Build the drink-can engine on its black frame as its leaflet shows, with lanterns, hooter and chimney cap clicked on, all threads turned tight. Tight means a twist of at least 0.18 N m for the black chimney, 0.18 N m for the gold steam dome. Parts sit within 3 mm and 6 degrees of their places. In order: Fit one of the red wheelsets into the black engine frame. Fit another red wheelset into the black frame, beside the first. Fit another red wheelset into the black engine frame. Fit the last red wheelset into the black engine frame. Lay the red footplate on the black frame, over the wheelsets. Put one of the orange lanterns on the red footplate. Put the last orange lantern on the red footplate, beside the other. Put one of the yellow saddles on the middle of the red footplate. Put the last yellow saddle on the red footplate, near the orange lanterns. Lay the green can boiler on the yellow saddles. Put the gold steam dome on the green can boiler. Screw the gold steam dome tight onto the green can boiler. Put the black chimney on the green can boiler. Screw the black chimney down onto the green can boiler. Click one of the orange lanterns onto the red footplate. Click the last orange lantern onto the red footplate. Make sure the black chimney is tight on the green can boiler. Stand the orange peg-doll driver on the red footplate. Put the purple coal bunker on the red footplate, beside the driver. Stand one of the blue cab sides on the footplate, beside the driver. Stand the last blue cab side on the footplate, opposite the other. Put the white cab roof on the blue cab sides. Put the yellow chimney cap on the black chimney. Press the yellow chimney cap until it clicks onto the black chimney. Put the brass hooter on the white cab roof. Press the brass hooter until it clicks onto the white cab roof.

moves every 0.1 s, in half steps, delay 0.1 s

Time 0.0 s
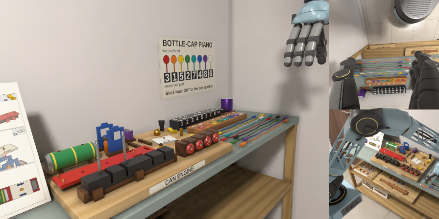C511 R622499437500600500419501441152t500408676i530590678m500590678r470590678e631364343

hold
Ri500503499r500503499
Ri500513494r500513494
Ri500520490r500520490
Ri500527483r500527483
Ri500521485r500521485
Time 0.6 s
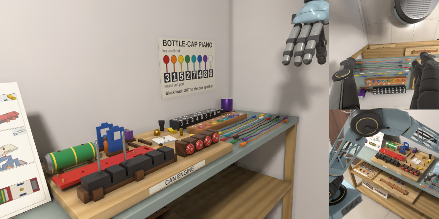C511 R622499437500600500419501441152t500408676i530606671m500590678r470606671e631364343

Ri500514489r500514489
Ri500507494r500507494
hold
hold
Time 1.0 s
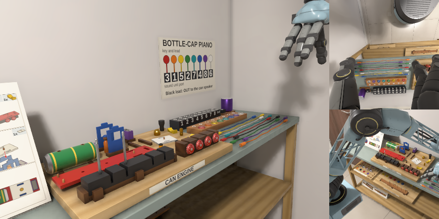C511 R622499437500600500419501441152t500407676i530624658m500590678r470624658e631364343

R486504497500508500500t500504500m500497500
R461512495500518500500t500507500m500493500
R437522491502528502500t500510500m500490500
R419530491502536502500t500510499m500490499
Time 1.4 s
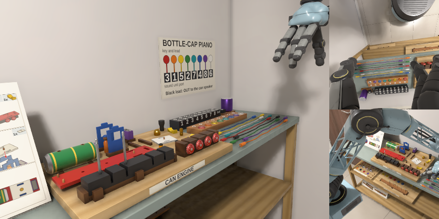C511 R616501437500600501414500448148t500413676i530625657m500584679r470625657e629364343

R415536489500540502500t500510499m500490499
R411542487500542502500t500508500m500490500
R411542487502542502500t500506500m500490500
R411542487502542504500t500506500m500489500
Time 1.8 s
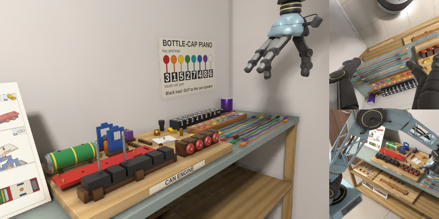C511 R598509434499600502403499477124t500424676i530625657m500571678r470625657e619365347

R413542487502542504500t500507500m500489500
R413544487500540504500t500508500m500489500
R411544487500540504500t500508500m500489500
R413542489500540502500t500508500m500489500
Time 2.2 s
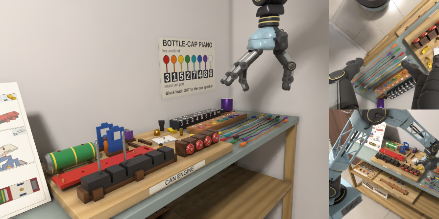C511 R579519431497600503400497508103t500432676i530625657m500558678r470625657e607367351

R415544489500540502500t500509499m500489500
R413544487500540504500t500509499m500489500
R413544487502542504500t500509500m500495500
R415546487500542504500t500509500m500495500
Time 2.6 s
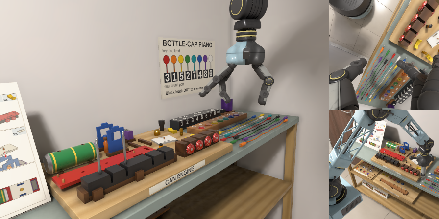C511 R560528429496600504408495538080t500441676i530625657m500545678r470625657e593371356

R413546487500540504500t500509500
R417548489500538504500t500510500
R427544490500534504500t500501500m500498500
R441538493500528504500t500508499i500497503m500486497r500497503
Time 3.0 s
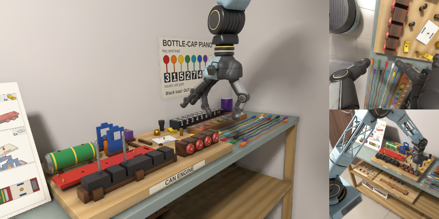C511 R542538426495600505424493564067t500451676i530625657m500542678r470625657e577377358

R463524495500516502500t500502500i500501500m500499500r500501500
R486510497502506502500t500505500
Ri500501499m500507501r500501499
hold
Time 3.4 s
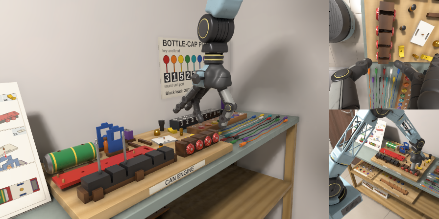C511 R536543426494600506431491572061t500455676i530625657m500539678r470625657e569381359

R500500500
R496510496i500502498r500502498
R492524495500500498500
R492534495
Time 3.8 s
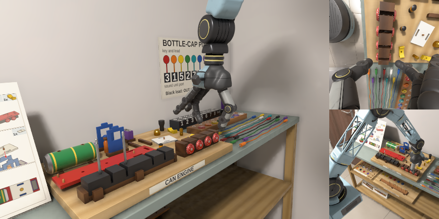C511 R535544425494600506431491572061t500456676i530623659m500541678r470623659e569382360

R496538498
R500532500
R502524500
R500514500
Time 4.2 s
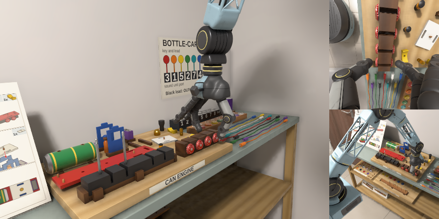C511 R534551425495600506431492572061t500456676i530623659m500541678r470623659e566386363

R500506498
hold
hold
Ri500502498r500502498
Rt500504500m500497500
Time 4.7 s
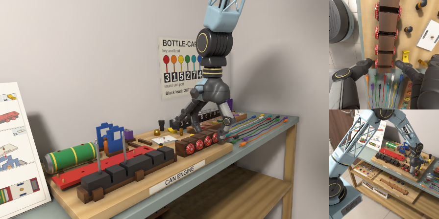C511 R534553425495600506431492572061t500456676i530623659m500541678r470623659e566387364

Rt500507500m500493500
Rt500506500m500490500
Rt500507499i500501499m500489498r500501499
Rt500501500i500503497m500501500r500503497
Rt500508498i500501499m500488497r500501499
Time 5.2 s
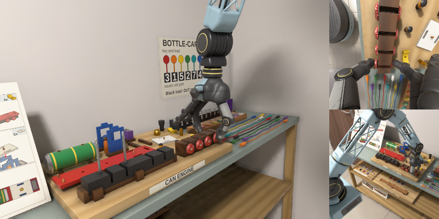C511 R534553425495600506431492572049t500462676i530622660m500534678r470622660e566387364

Rt500519495i500499501m500471491r500499501
Rt500529490i500495504m500457482r500495504
R500488500i500492506r500492506
R500468500t500529491i500492506r500492506
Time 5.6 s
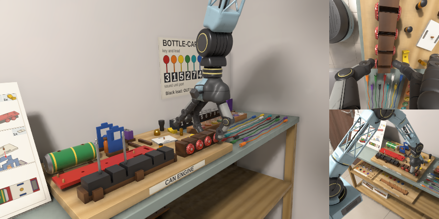C511 R534553425495600506431492572046t500464675i530619662m500532677r470619662e566388364

R500458500t500527491i500492506m500459483r500492506
R498460498t500527492i500492505m500460484r500492505
R489464489
R476464480t500525492i500497502m500461485r500497502
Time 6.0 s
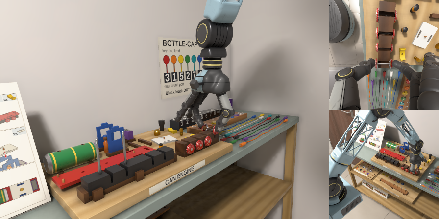C511 R534545425495600507431491572045t500464675i530609670m500533677r470609670e567383360

R459466461i500495503m500462485r500495503
R441474445
R428484434t500525493i500498501r500498501
R424492428i500499500m500463486r500499500
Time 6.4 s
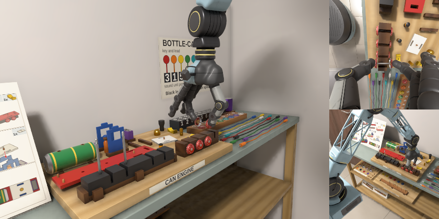C511 R526539417494600507431491572045t500464675i530603673m500533677r470603673e564377352

R424498428
R424504428498500498500t500524493i500498501r500498501
R424508428i500496502r500496502
R424512430
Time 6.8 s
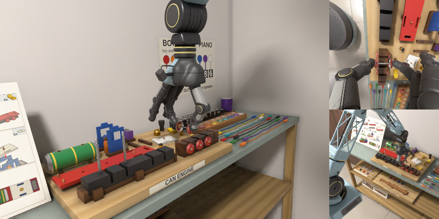C511 R510538401495600506431492572045t500464675i530601674m500533677r470601674e553376343

R435516437m500464487
R448520450
R467516469t500523493i500498501r500498501
R487506487
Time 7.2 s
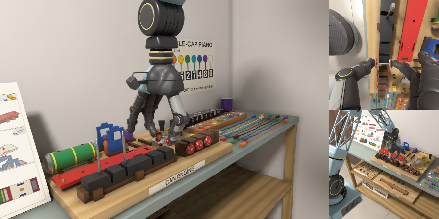C511 R496541388495600506431493572045t500464675i530598675m500533677r470598675e543377336

hold
Rm500465487
hold
R498502502
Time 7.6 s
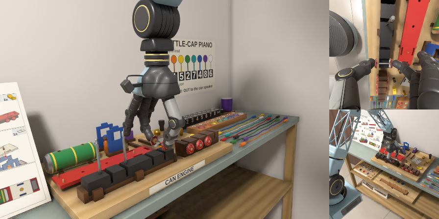C511 R494542386495600506431492572045t500464675i530597676m500533677r470597676e542378335

R496508504500502500500
R496510504
hold
hold
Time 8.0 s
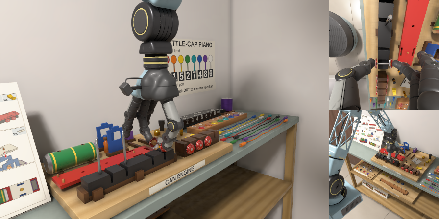C511 R493544387495600506432493573045t500464675i530597676m500533677r470597676e541379336

hold
hold
R500502500
R500506500
R500512500
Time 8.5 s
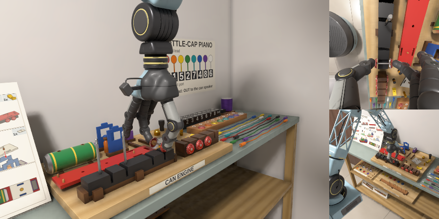C511 R493544387495600506432492573045t500464675i530597676m500533677r470597676e541379336

R500516500
R500518500
R500518500
R500520500
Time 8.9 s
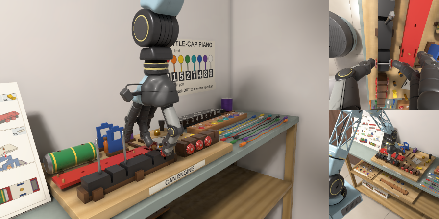C511 R493547387495600506432492573045t500464675i530597676m500533677r470597676e539381338

R502520500
R502520500
R500518500
R500512500
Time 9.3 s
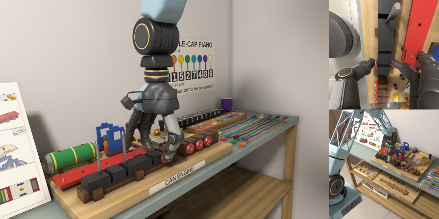C511 R493552387495600506432493573045t500464675i530597676m500533677r470597676e538384339

hold
hold
Rt500518495m500473491
Rt500506499m500490498
R500500500t500499500m500500501
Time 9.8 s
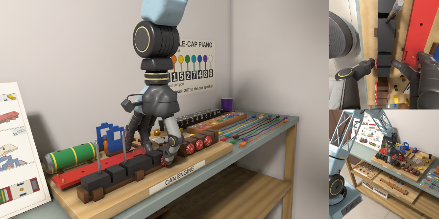C511 R493553387495600506432492573046t500464675i530597676m500533677r470597676e537385340

Rm500501500
Rt500499500
Rm500500499
Rt500497500m500502500
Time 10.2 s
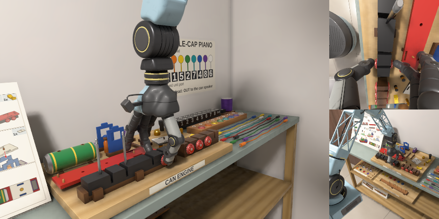C511 R493553387495600506432492573050t500462676i530597676m500535678r470597676e537385340

Rt500495500i500509495m500505500r500509495
Rt500494500i500516490m500505500r500516490
Rt500497500i500516490r500516490
R500494500i500516489r500516489
R500470500i500512491r500512491
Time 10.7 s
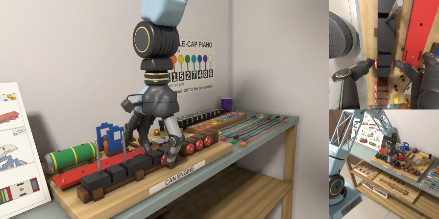C511 R493553387495600506432492573060t500457676i530610668m500540678r470610668e537385340

R500450500i500510492r500510492
R502460500
R500484500
Ri500502499r500502499
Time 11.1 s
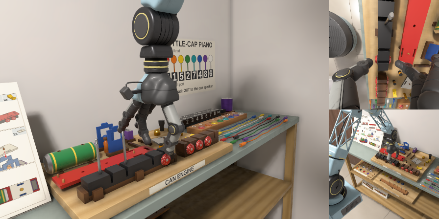C511 R493545387495600506432492573060t500457676i530623658m500541678r470623658e540380337

hold
R504498502
R520494518
R537490535
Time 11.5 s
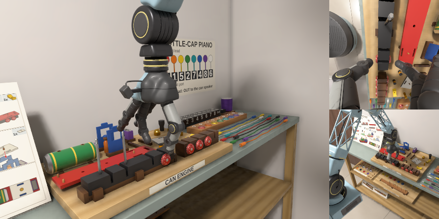C511 R493545387495600506432492573060t500457676i530625657m500541678r470625657e540380337

R559488553
R571492564
R576496570500500502500
R576500572
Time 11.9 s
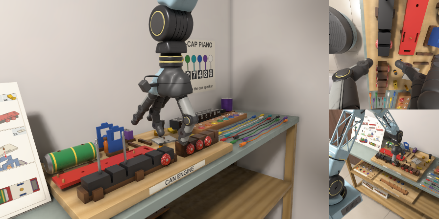C511 R504543397495600506432492573060t500457676i530625657m500541678r470625657e548379343

R576502572
R574504568502500500500
R563508557
R548512544
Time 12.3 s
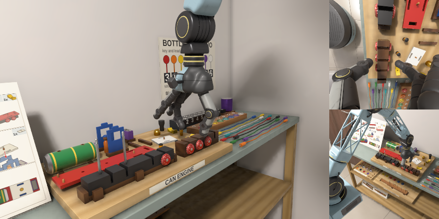C511 R521544413495600506431492572060t500457676i530625657m500541678r470625657e559380353

R526510524
R509504507
hold
R500498498500498500500
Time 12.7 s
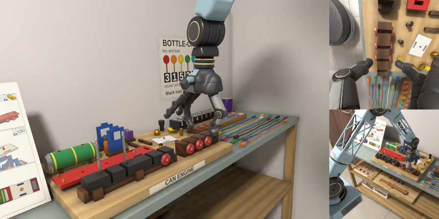C511 R527545419494600507432491572060t500457676i530625657m500541678r470625657e563382357

hold
R500500500500500500500
R500502500
R502514500
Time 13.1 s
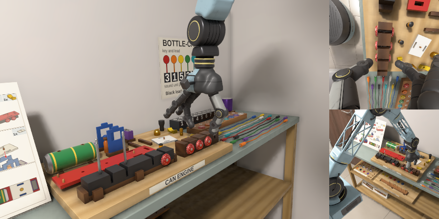C511 R527545419494600507431491572060t500457676i530625657m500541678r470625657e564382357

R506526502500502500500
R504532502
R502530500
R500524498
